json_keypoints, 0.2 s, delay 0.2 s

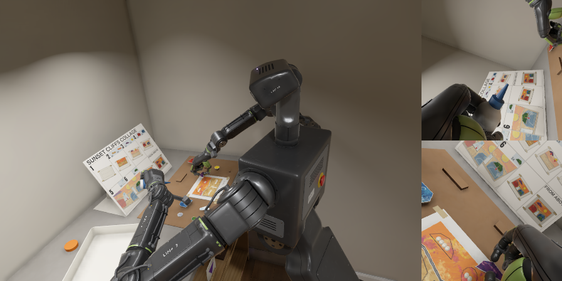R 530 -182 33, 0 0 -100, 86 52 0, 7, tips 17 31 107, 18 61 109, 6 44 65, -10 42 58, -22 41 53. L 521 132 176, 75 -5 -66, -43 73 -54, 4, tips 15 -34 123, 20 -55 125, 4 -52 124, -13 -51 121, -27 -60 109. Base. Camera -222 634 769, 57 -69 -44, -80 -60 -9
{"right": {"points": [530.0, -181.6, 152.9, 518.1, -188.5, 33.0, 541.1, -174.7, 32.9], "thumb": [17.2, 30.9, 106.8], "index": [18.1, 61.0, 108.6], "middle": [6.3, 44.5, 65.5], "ring": [-9.7, 42.1, 58.5], "little": [-21.8, 40.7, 53.1]}, "left": {"points": [431.1, 138.1, 254.5, 516.1, 141.3, 169.0, 526.5, 123.6, 182.2], "thumb": [15.2, -33.9, 123.5], "index": [20.4, -54.7, 124.6], "middle": [4.2, -52.1, 123.7], "ring": [-12.9, -51.1, 121.2], "little": [-27.2, -60.3, 108.6]}, "base": [0.0, 0.0, 0.000]}

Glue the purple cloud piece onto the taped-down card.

{"right": {"points": [498.8, -124.2, 146.4, 489.2, -126.2, 26.4, 508.4, -120.7, 26.4], "thumb": [17.3, 33.9, 104.9], "index": [18.9, 56.4, 106.6], "middle": [6.3, 44.4, 65.3], "ring": [-9.7, 42.5, 57.1], "little": [-21.0, 40.5, 52.9]}, "left": {"points": [431.3, 138.0, 254.1, 517.2, 139.7, 169.7, 525.7, 125.2, 180.5], "thumb": [15.3, -40.3, 122.0], "index": [21.1, -51.2, 123.4], "middle": [4.2, -52.0, 123.6], "ring": [-12.4, -50.3, 120.6], "little": [-26.5, -58.6, 108.5]}}
